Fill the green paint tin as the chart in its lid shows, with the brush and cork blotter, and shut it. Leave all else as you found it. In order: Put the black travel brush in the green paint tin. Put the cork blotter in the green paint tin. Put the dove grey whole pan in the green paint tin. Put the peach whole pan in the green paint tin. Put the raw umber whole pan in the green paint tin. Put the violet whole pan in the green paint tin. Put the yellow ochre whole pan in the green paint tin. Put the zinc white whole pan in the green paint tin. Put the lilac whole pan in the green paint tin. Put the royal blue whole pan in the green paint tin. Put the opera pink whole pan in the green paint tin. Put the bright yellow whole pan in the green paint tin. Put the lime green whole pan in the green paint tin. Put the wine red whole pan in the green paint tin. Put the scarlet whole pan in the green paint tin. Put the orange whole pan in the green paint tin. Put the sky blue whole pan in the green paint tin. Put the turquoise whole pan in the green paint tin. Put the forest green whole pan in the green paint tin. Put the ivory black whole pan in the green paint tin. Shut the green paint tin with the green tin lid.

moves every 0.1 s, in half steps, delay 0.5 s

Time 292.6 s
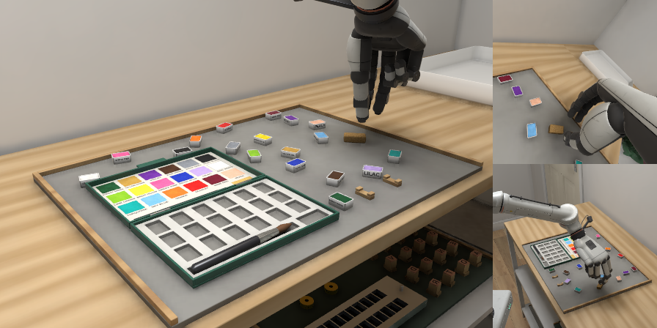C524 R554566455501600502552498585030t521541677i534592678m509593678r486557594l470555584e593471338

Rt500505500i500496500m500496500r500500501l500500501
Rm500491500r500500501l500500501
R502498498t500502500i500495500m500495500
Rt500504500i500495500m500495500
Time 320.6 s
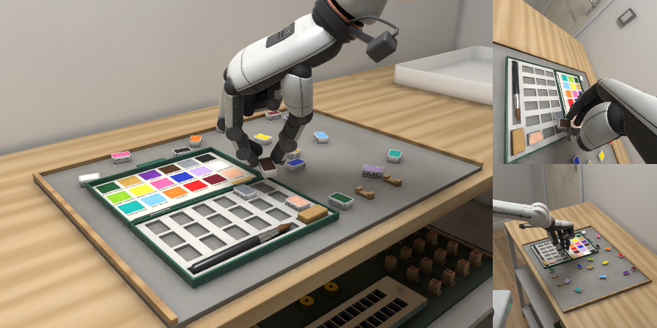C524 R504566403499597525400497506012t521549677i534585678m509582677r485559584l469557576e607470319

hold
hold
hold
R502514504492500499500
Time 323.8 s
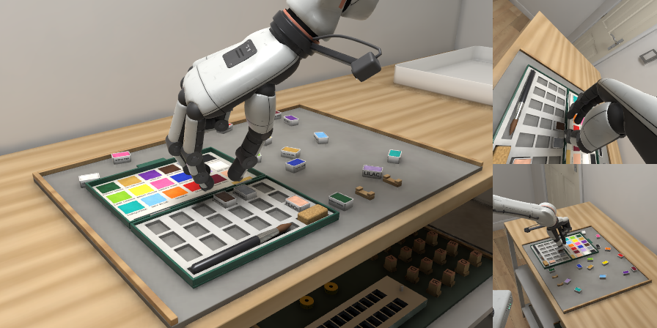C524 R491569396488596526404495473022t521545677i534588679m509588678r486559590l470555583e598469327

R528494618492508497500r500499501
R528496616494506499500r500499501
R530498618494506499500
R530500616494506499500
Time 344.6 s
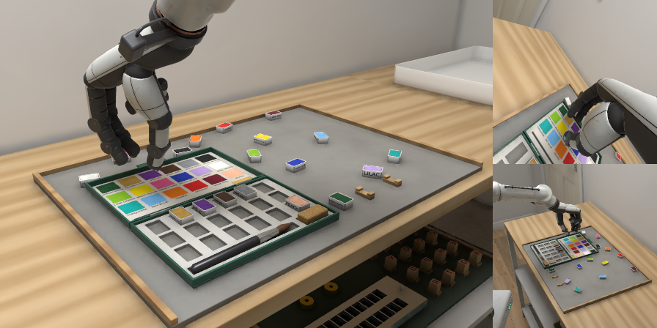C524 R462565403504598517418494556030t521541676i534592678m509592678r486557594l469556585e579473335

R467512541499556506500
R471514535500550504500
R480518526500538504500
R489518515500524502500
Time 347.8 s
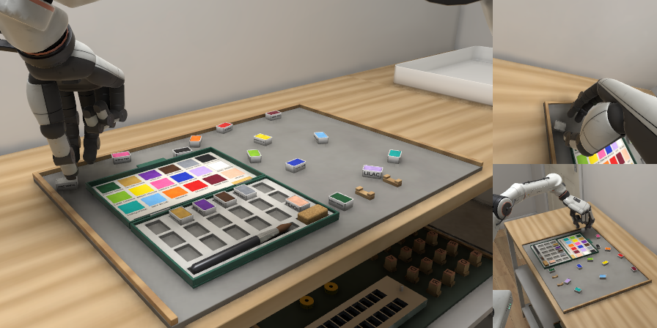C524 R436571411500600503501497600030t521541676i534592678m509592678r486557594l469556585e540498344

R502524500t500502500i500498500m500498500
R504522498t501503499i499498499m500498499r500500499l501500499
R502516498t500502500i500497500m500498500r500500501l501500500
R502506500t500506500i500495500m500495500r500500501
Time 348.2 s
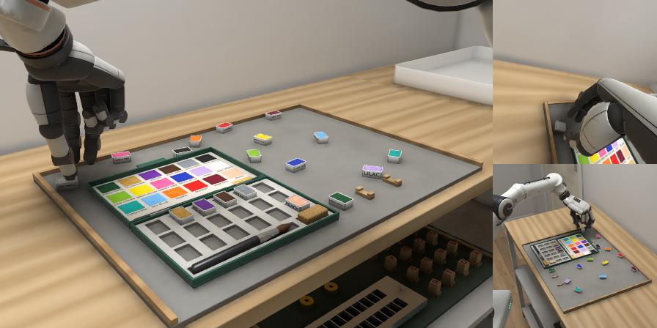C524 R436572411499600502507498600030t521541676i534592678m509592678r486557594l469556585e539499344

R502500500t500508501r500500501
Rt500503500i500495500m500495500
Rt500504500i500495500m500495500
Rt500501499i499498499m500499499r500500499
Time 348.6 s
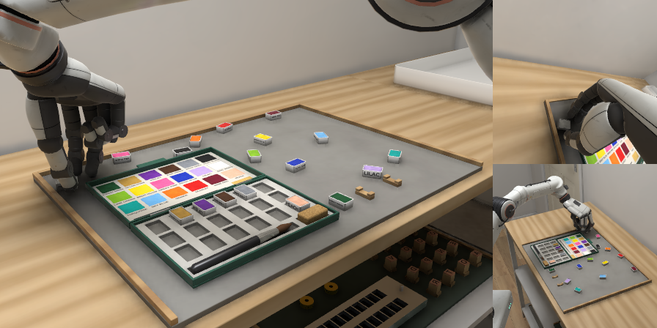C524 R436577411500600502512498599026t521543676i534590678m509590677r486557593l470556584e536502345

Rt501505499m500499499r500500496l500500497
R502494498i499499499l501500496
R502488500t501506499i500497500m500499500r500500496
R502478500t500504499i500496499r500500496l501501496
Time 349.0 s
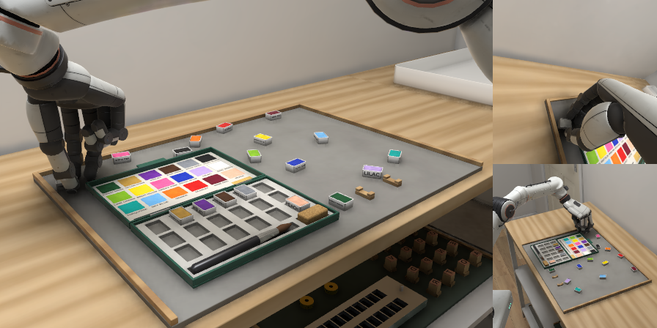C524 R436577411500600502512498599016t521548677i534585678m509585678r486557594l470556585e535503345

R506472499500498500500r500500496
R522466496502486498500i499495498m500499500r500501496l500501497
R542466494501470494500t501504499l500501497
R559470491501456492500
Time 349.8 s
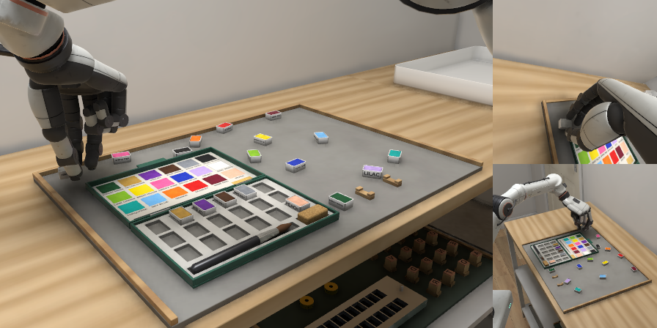C524 R438571411501600503505497600013t521550676i534585678m509582677r486557586l470557578e538499344

R583492485505438493500
R581494487506440495500
R579494487508444495500
R569496490506452495500
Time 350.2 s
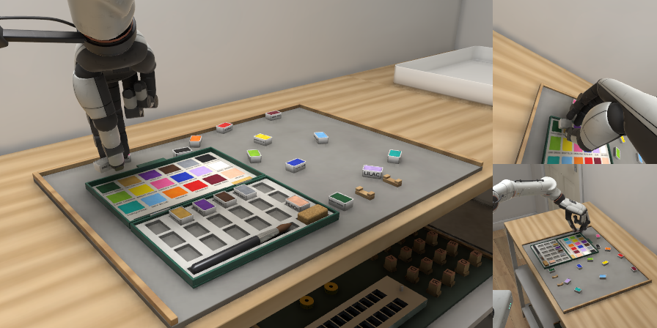C524 R452568409506600506470496595012t521550676i534585678m509582677r486559584l470558576e558482340

R557496491504460498500
R548498494504466498500
R542500494504470498500
R538500495502474498500
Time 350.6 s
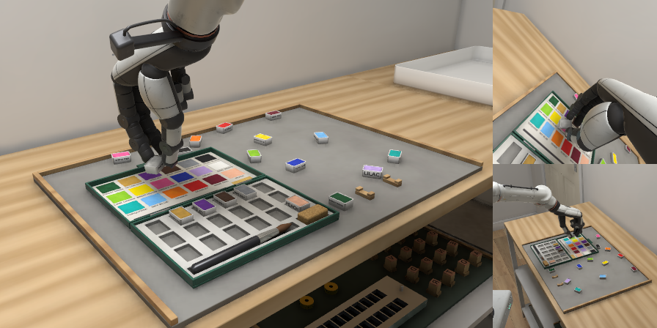C524 R469566406507599514430494571012t521550676i534585678m509582677r486559584l470558576e581472334

R536498495502476498500
R536500497502476500500
R534500497502476500500
R534500495502476500500
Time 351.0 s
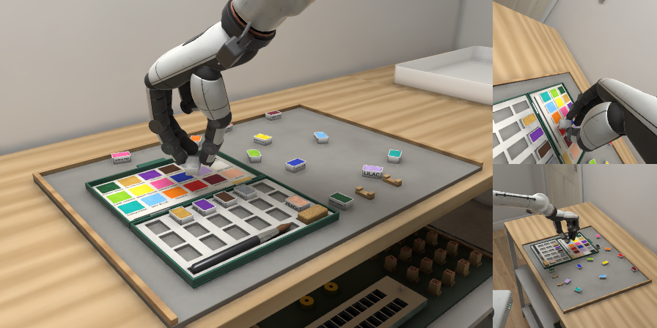C524 R482565404503598522411493545012t521550676i534585678m509582677r486559584l470558576e594470329

R534500495502476500500
R538502495504474500500
R540502497504472500500
R544504494504470500500
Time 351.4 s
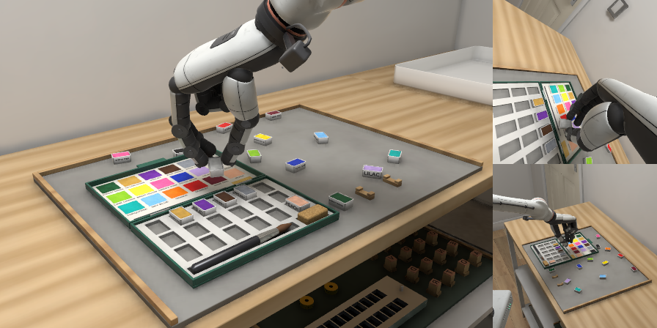C524 R490566403499597525403493524012t521550676i534585678m509582677r486559584l470558576e600469325

R546504494504470500500
R546508494504468500500
R546510496504468500500
R538512497502474500500
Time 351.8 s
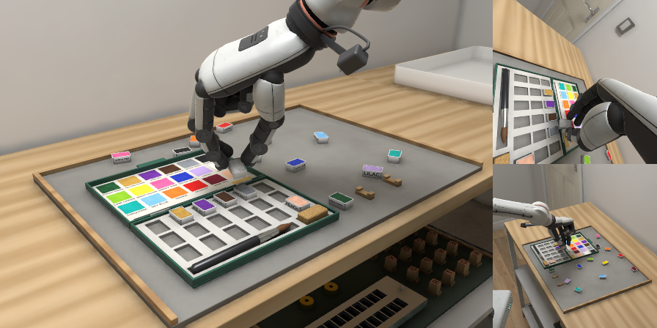C524 R496566402494596527401492508012t521550676i534585678m509582677r486559584l470558576e604469322

R526512498500482500500
R514510499500490498500
hold
hold
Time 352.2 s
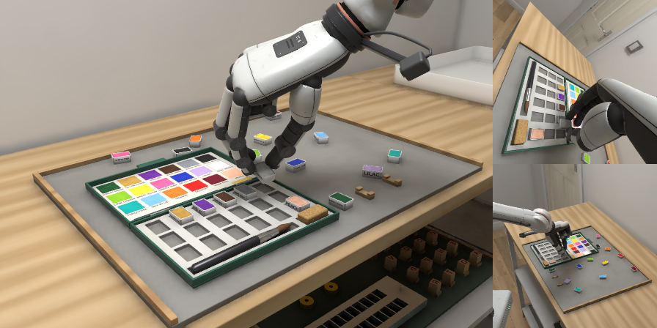C524 R506567401486595530402491482012t521550676i534585678m509582677r486559584l470558576e606470318

hold
R500516502494506499500
R500528502490508497500
R502524500492506499500t502504499
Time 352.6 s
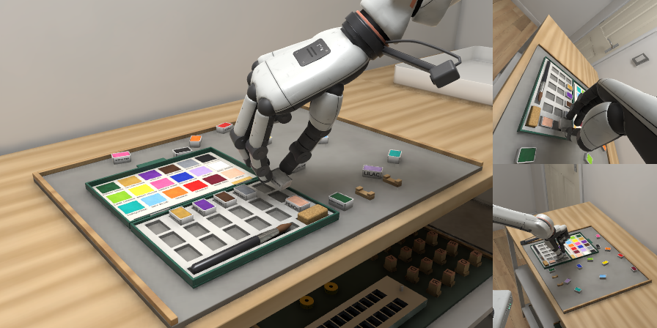C524 R510569401482594529405491470012t521550676i534585678m509582677r486559584l470558576e606470318

R502508496
hold
R504500496t501503499i499497499
Rt500501500i500499500
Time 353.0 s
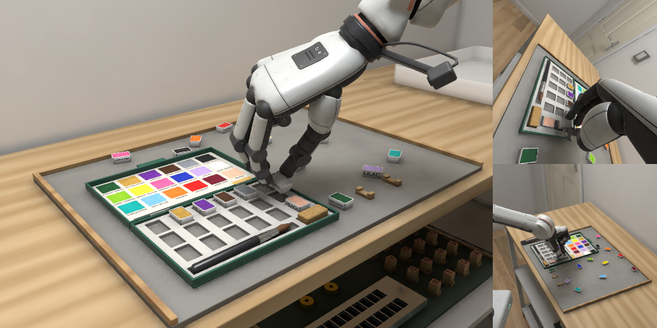C524 R510570401483595528404491472012t521550676i534585678m509582677r486559584l470558576e605470319

R502500498t500499500i500501500m500501500
Rt500499500i500502500m500502500
Rt501498500i500502500m500503500
Ri500502500
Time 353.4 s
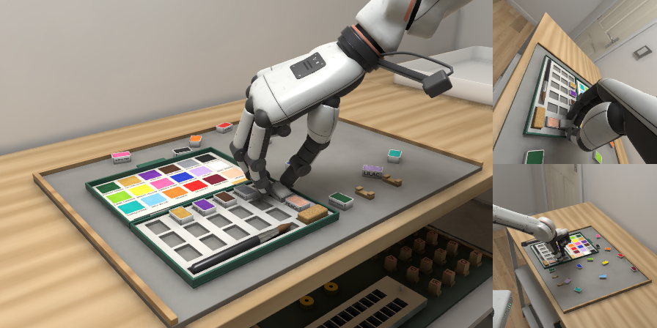C524 R510574400485596525404491475013t521550676i534585678m509582677r486559584l470558576e604469321

Ri500501500
Rt500499500m500502501r500500503l500498503
Rt500499500l500498506
R502494500m500502501
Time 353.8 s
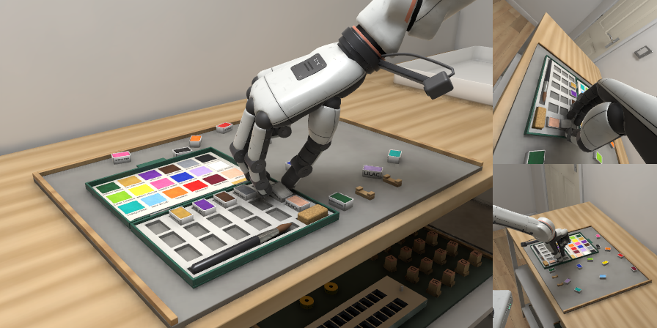C524 R510574400485596525404491475015t520548676i534586678m509583677r486559584l470558576e604469321

R502486500t500499500m500501500r500500503l501500505
R502478500r500500503
R500474500
R500482500r500500503l500500501
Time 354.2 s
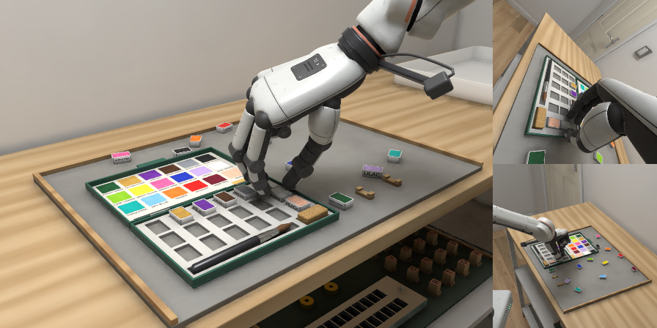C524 R510574400485596525404491475019t521547676i534588678m509586677r486559586l469556577e604469321

hold
R502498500r500499502
Rr500499502l501500501
Rt500497500i500502500m500503500
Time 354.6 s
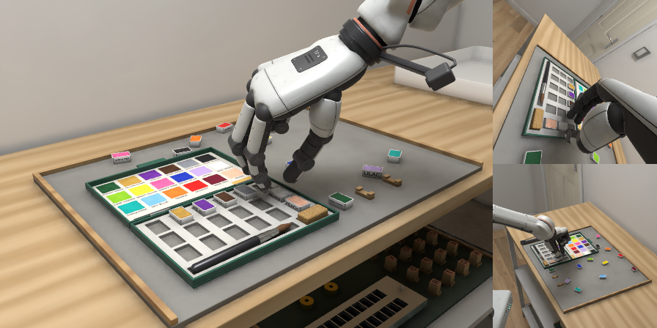C524 R510571400485596525404491475020t521546676i534588678m509587678r486559590l470556583e605470320

R506490503498496500500t500495500i500504500m500505500r500499501
R515482509496492498500i500504500
R532478521494486497500
R549482532491478493500
R564488545487470491500
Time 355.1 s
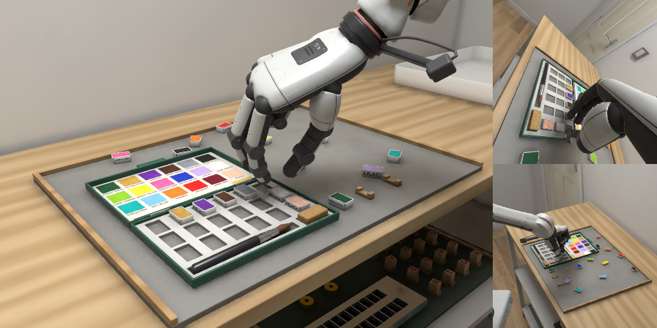C524 R510570400485596525404491475020t521546676i534588678m509587678r486558593l470555584e605470319

R573496550485464487500
R581502557484458483500
R585508559486456481500
R583518555486460481500
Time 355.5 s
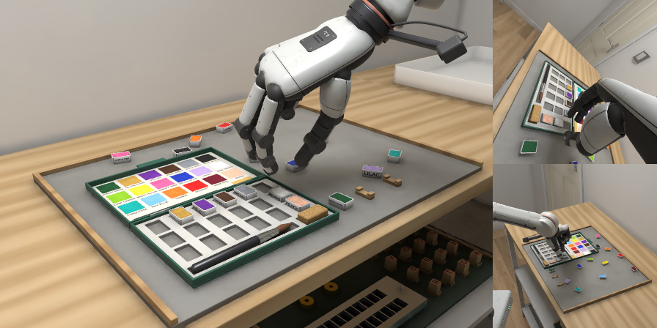C524 R515566402484597521406492467029t521541676i534592678m509592678r486557594l470556585e604469320

R570522546488466483500
R549524532493476487500
R528522518497486490500
R513514507
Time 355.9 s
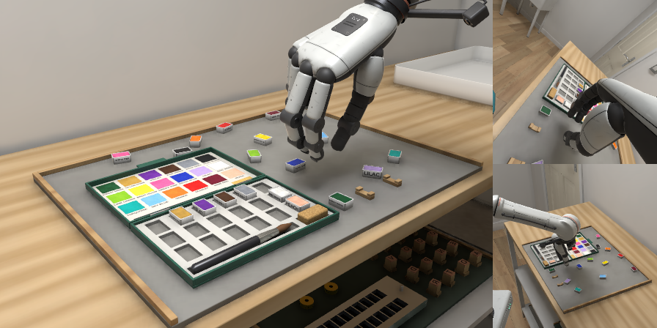C524 R531565412489599508418495442030t521541676i534592678m509592678r486557594l470556585e597470336

R504504502500498496500
hold
R502498498
hold
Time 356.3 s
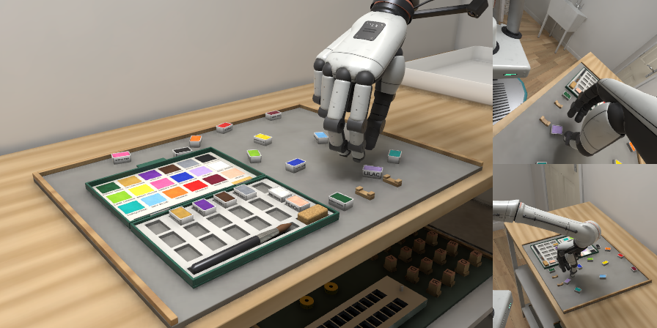C524 R545570421496600500433497426030t521541676i534592678m509592678r486557594l470556585e593475354

hold
hold
R502498498
hold
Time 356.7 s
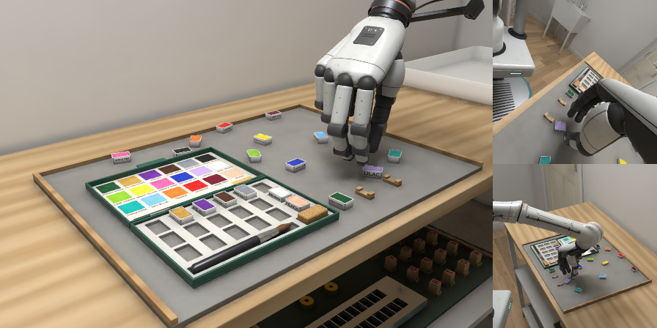C524 R546571421499600499434499425030t521541676i534592678m509592678r486557594l470556585e592476356

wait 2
R500516498500500502500
R500532498t500502500i500498500m500498500
R502532498t501505499r500500499l500500499
R502518498t500503500i500497500r500500501l500500499
R502508498t500504500i500494500m500495500l501500500
Rr500500501l501500500
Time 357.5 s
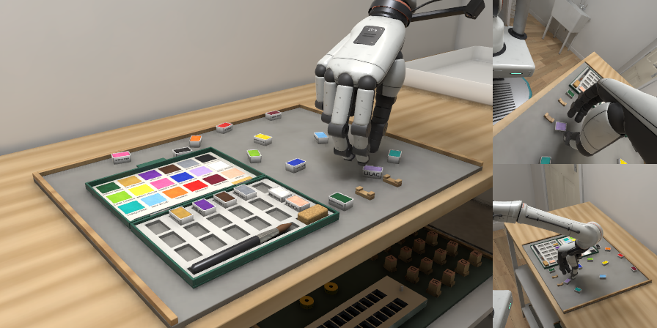C524 R546571421499600499434499425030t521541676i534592678m509592678r486557594l470556585e592476356

Rt500503500i500494500m500495500
Rt500504500i500495500m500495500
R502498500
Rt500501500i500498499m500500499r500500499
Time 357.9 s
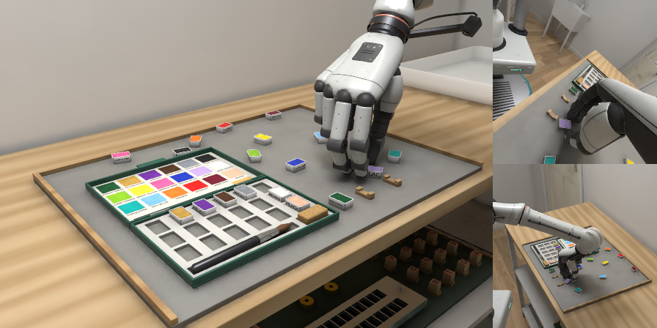C524 R546578421498600499434498425024t521544676i534590678m509590678r486557594l470555584e592476358

Rt500503498i499497498m500500499r500500496l500501497
Rl500500496
R502494498t501506499i499496499m500498500r500500496
R502488498r500500496l501501496
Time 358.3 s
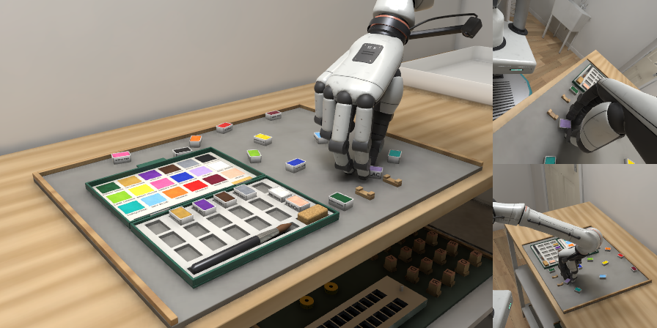C524 R546578421498600499434498425016t521547676i534584679m509584678r486557594l470555584e592476357

R500480500r500500496l501501497
R498472498t501504499i499495499r500501496l500501497
R483464487502506504500l500501498
R466460473505516508500
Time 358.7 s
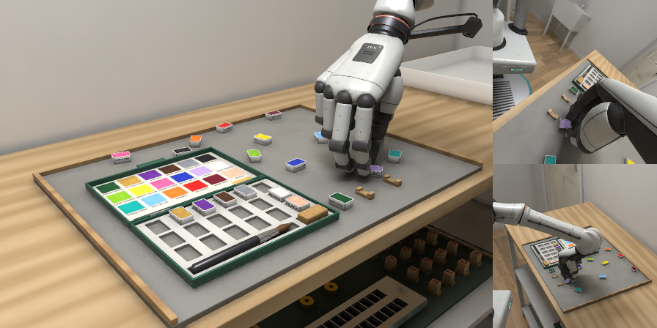C524 R546578421498600499434498425014t521547676i534583678m509583677r486557591l470556581e592476358

R442466455509526511500r499502498l500501499
R421474441513532515500
R410482436516536517500
R410488436518536517500
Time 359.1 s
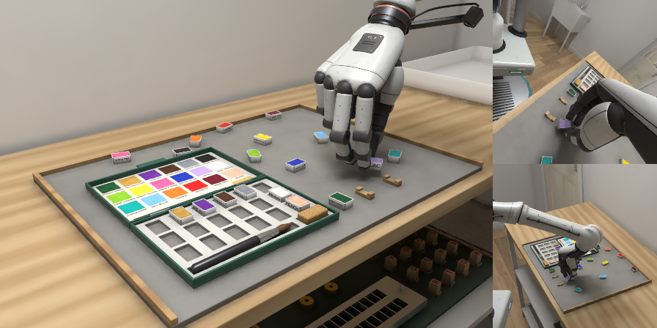C524 R545573421498600500433498425013t521548676i534583679m509581677r486557586l470557577e592476356

R414496437518534517500
R418500439518532517500
R429506448517530515500
R442510457515524511500
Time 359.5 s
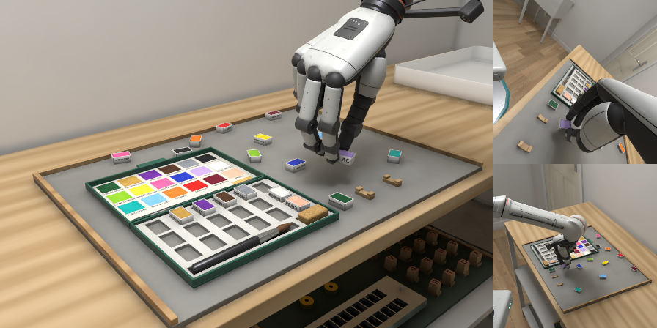C524 R530567412491599508420498440013t521548676i534583679m509581677r486559584l469558576e595471342

R461514469511516509500
R478516482507508507500
R491510493
R498504498500500502500
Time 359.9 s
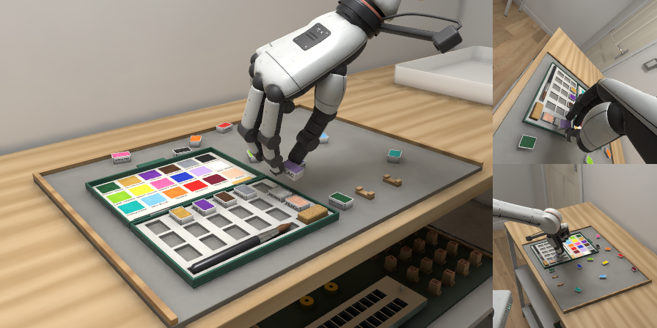C524 R511566400486596523408496461013t521548676i534583679m509581677r486559584l469558576e602469324

R502500500
hold
hold
hold
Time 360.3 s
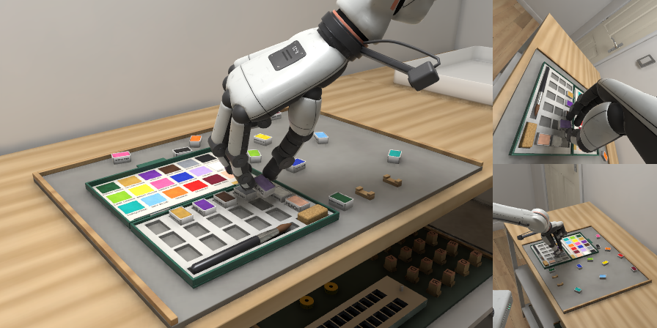C524 R503569395485594531404494471013t521548676i534583679m509581677r486559584l469558576e607470318

hold
hold
hold
R500514504494504499500
R500528504488508497500t502505499
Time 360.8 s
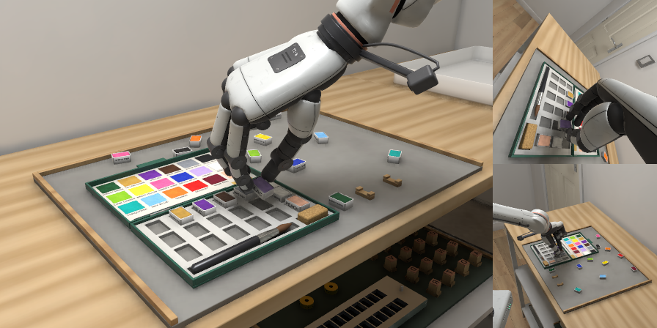C524 R503569395485594531404494471013t521548676i534583679m509581677r486559584l469558576e607470318

R500522502
R500508498
R501500494
R503500494t501503499i499496499
Rt500501500i500499500
R502502498t500499500i500501500
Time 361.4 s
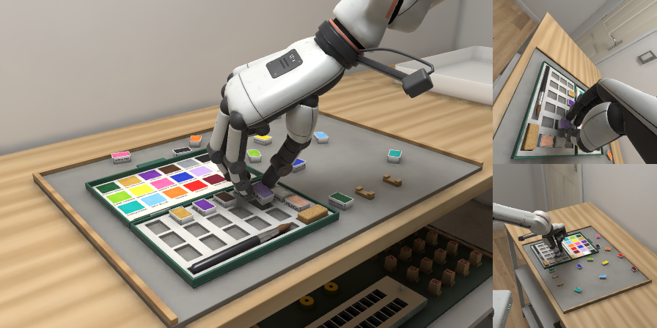C524 R503572395486595528404494473013t521548676i534583679m509581677r486559584l469558576e605469321

Rt500499500m500502500
Rt501498500i500502500m500503500
Rt501497500i500503500m500504500
hold
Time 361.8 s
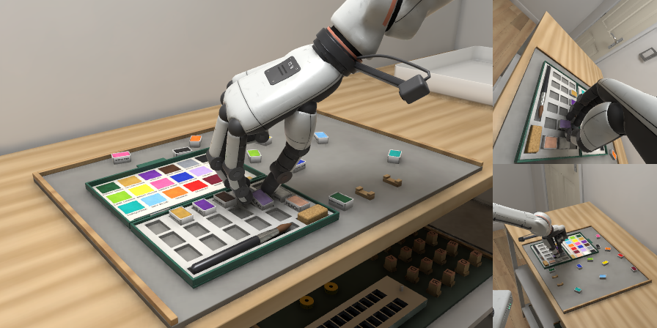C524 R503574394487596527403494475013t521548676i534583679m509581677r486559584l469558576e605469321

Rt501497500m500501500
R502498500
R502492500t501497500
R502486500
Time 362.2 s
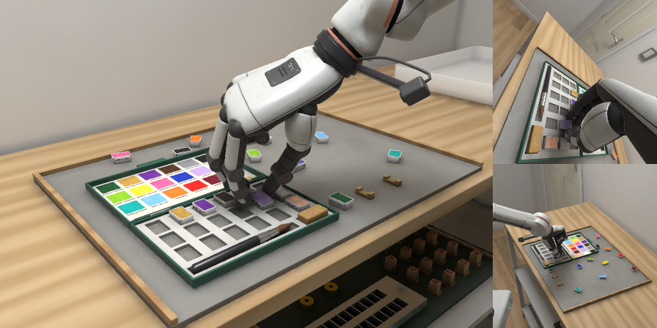C524 R503574394487596527403494475016t520546676i534585679m509583677r486559584l469558576e605469321

R500478500t500499500i500501499m500501500r500500502l500499501
R500474500t500502500r500498504l501498504
R502482500m500502501r500497505l501498504
Rr500498505l501498504
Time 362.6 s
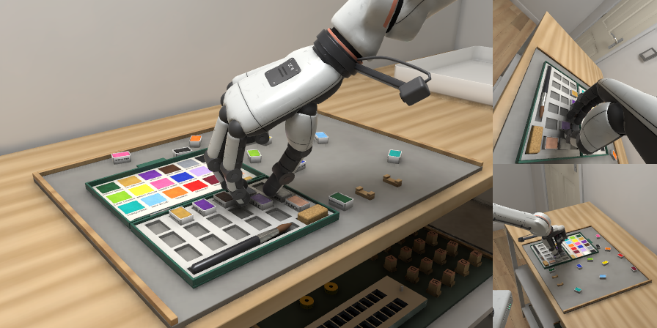C524 R503574394487596526403494475019t521545676i534587679m509585677r486559584l469558576e605469321

R502498500r500500503l501499504
Rr500500503
R502496502t499497500i500504500m500505500r500500503l501500503
R503490506498506500500t499496500r500500503
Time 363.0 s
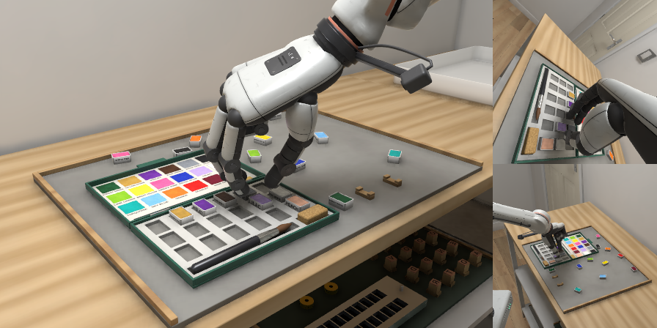C524 R503570394487596526403494475022t522543676i534588678m509586677r486558586l469557578e606470320

R507482511496514500500l500500501
R512480521494526499500
R517484533494538499500
R522488540492546499500
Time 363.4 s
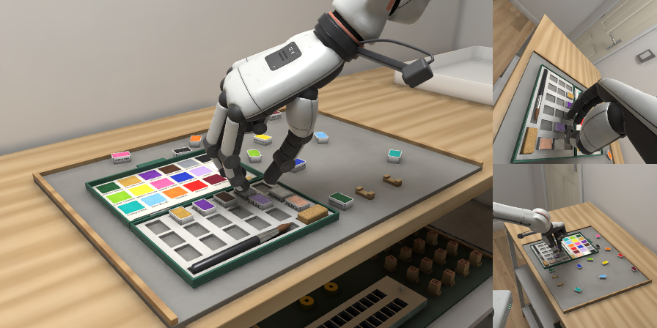C524 R503570394487596527403494475021t522545676i534588678m509587678r486557591l470555583e606470319

R524492540492548499500
R522494540492548499500
R521496538492546501500
R521496538494546501500
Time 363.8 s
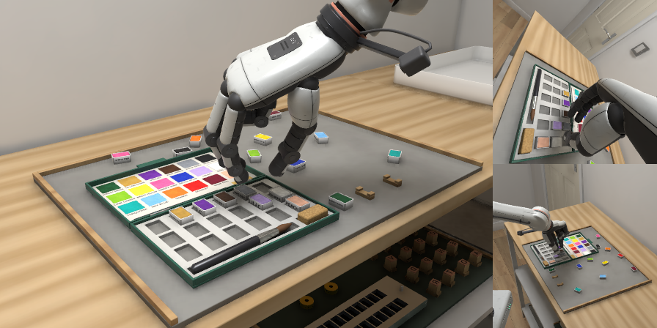C524 R504567396490596525401493485029t521541676i534592678m509592678r486557594l470555585e607470318

R521498538494544501500
R521500538494542503500
R521502538494542503500
R521504536494544503500
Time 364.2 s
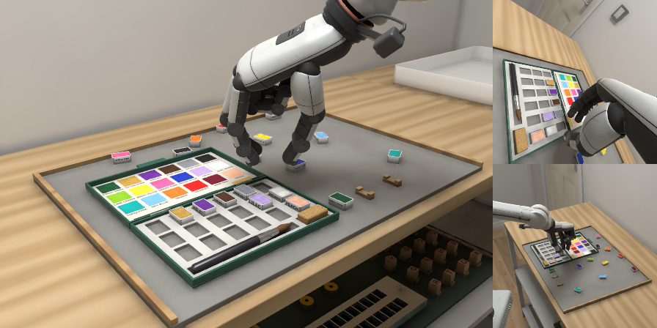C524 R509565405499598519402495520030t521541676i534592678m509592678r486557594l469555585e608470317

R523506536494544503500
R525508538496544504500
R526508540496544504500
R523512538496544504500
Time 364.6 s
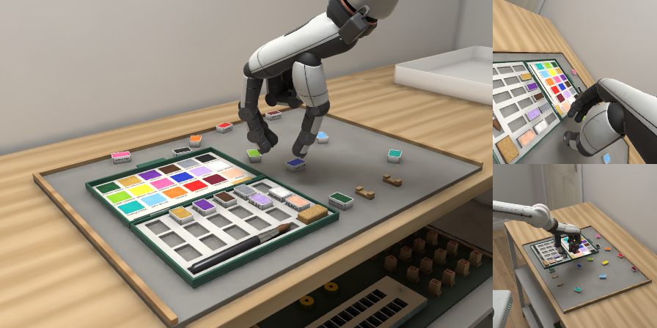C524 R514565413502599512415495552030t521541676i534592678m509592678r486557594l469555585e607470318

R523516534496542504500
R518518525498530502500
R511516515500518500500
R507510505502508500500
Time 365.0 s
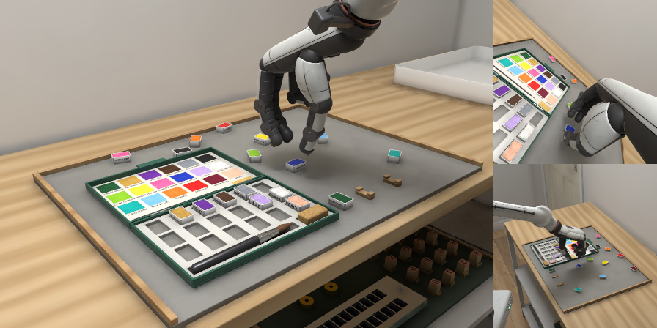C524 R518566419502600506433497574030t521541676i534592678m509592678r486557594l470555585e606470320

hold
R502500500
hold
R502502500
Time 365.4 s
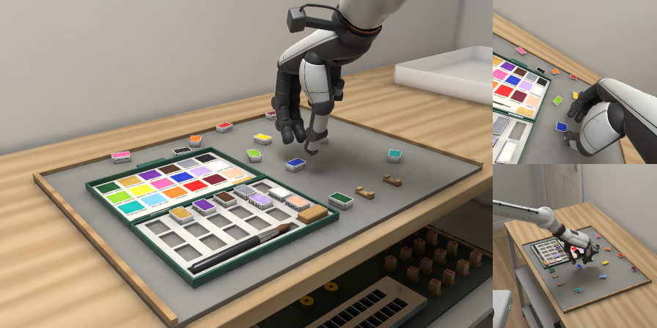C524 R523570427499600502461498592030t521541676i534592678m509592678r486557594l470555585e603469323

R502516500498500500500
R502532500498500498500t500502500i500498500m500498500
R502532500t500503500i500499500r500500499
R502520498t500502500i500499500m500498500r500501500
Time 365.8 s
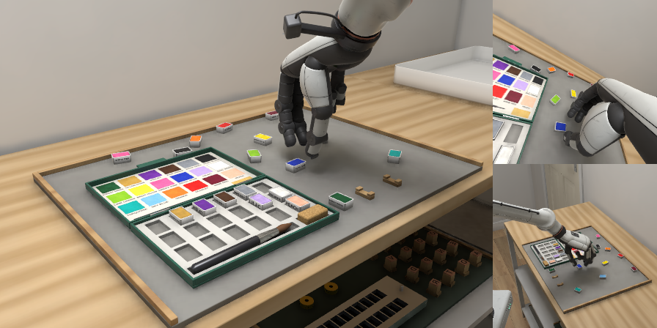C524 R523571428499600503464497593030t521541676i534592678m509592678r486557594l470555585e602469324

Rt500506500i500494500m500495500
Rt500504500i500491500m500495500
Ri500495500m500495500
R502500500t500503500i500495500m500495500
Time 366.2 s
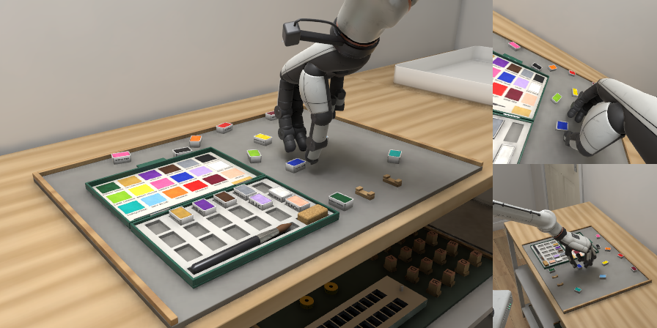C524 R523573428499600502464498593030t521541676i534592678m509592678r486557594l470555585e601469325

Rt500501500i499499500m500499500
Rt500504499i499498499m500499499r500500497l501501498
Rr500500496l501501496
R502498500t501505499i500496499m500498499r500500496
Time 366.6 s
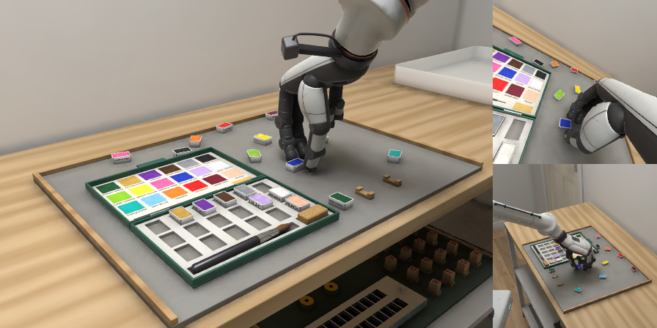C524 R523577428500600502464498593018t521546676i534586678m509587678r486557594l470555585e600469326

R502494500r500500496l501501496
R502488500r500500496l500501497
R500480500r500500496l500501497
R500472498500498500500r500501497l500501497
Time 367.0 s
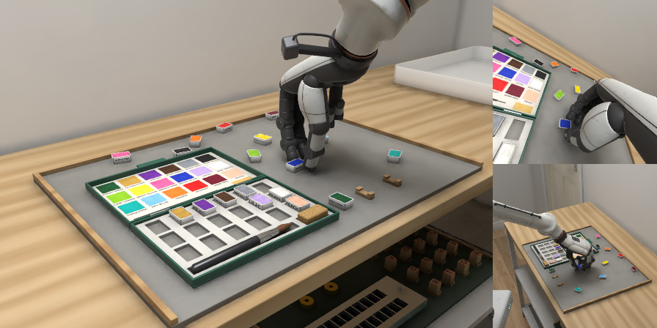C524 R523577428500600502464498593015t521547676i534584678m509584678r486558593l470555584e600469326

R493468491502490498500
R486466479504478496500r499502498
R479472466503466494500
R472478458505456493500
